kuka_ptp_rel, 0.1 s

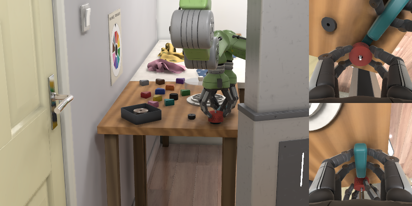R joints -18 3 47 45 55 -128 -172, 481 -27 21, -17 11 -98, -55 -84 0, 20, tips 18 -18 146, 18 19 146, -18 19 145, -18 -18 145. L joints -28 -41 88 46 37 -113 153, 384 37 39, 0 0 -100, -4 -100 0, 35, tips 19 26 146, 18 -25 146, -18 -27 146, -18 26 146. Torso joints 743. Base. Camera -1298 652 591, 94 -22 -28, -23 -97 -2

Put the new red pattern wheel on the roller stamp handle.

R: GRIP(5.7)
L: GRIP(36.8)
L: SET_thumb({thumb_x 0.1, thumb_y 3.2, thumb_z 0.9})
L: SET_index({index_x 0.0, index_y -4.3, index_z 1.0})
L: SET_middle({middle_x 0.0, middle_y -5.2, middle_z 1.0})
L: SET_ring({ring_x 0.0, ring_y 4.2, ring_z 1.0})
